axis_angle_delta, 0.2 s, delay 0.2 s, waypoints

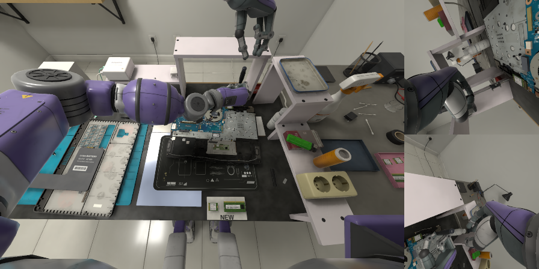R 531 -136 277, -39 -19 -90, 39 -92 3, 21, tips 15 29 124, 24 65 126, 6 64 125, -10 41 66. L 553 -140 137, 92 -33 -21, 33 94 -4, 0, tips 17 -38 106, 19 -55 108, 7 -45 62, -10 -43 56. Base. Head 0 63. Camera 164 0 501, 45 0 -89, 0 -100 0

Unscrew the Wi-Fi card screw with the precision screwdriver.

right position: 0.0 0.1 -0.1; gripper: 2.0; thumb: 0.0 0.1 0.0; index: 0.0 0.0 0.0; middle: 0.0 0.0 0.0; ring: 0.0 0.0 0.0
left position: -0.1 0.0 -0.1; gripper: 0.1; thumb: 0.7 -2.5 -2.0; index: 0.7 2.6 -2.2; middle: 0.0 0.0 0.0; ring: 0.0 0.0 0.0
base: 0.0 0.0 0.0
head: 0.0 -0.1
